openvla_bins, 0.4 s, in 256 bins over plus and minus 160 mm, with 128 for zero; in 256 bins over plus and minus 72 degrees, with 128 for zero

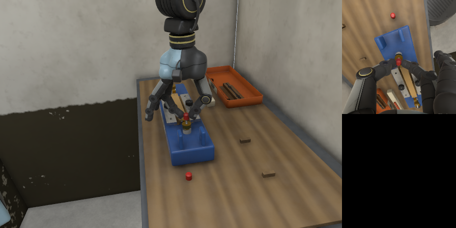R 40 -7 642, 7 86 50, -97 -6 25, 11, tips 0 -19 176, 30 95 176, 0 15 177, -30 96 176. Camera 455, -7 -86 -50

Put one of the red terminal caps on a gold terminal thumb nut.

128 130 130 128 128 128 0 128 128 128 128 128 128 128 128 128 128 128 128
